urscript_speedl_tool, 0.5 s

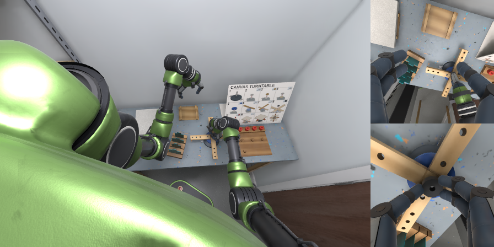R 178 884 374, 3 100 -6, 61 -7 -79, 21, tips 0 -20 145, 12 17 146, -12 17 146. L 23 644 515, -4 100 9, 98 2 22, 74, tips 0 46 145, 12 -45 147, -12 -45 147. Base. Camera 978, 0 89 46, 100 0 0

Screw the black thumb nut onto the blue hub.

speedl(in_tool([0.000, 0.000, -0.002, 0.00, -0.04, 0.52]), a=5) # right
rq_move(244) # right
set_thumb([0.000, 0.000, 0.000]) # right
set_index([0.000, 0.000, 0.000]) # right
set_middle([0.000, 0.000, 0.000]) # right
speedl(in_tool([0.000, 0.000, 0.000, 0.00, 0.00, 0.00]), a=5) # left
rq_move(106) # left
set_thumb([0.000, 0.000, 0.000]) # left
set_index([0.000, 0.000, 0.000]) # left
set_middle([0.000, 0.000, 0.000]) # left
set_base([0.000, 0.000, 0.000])
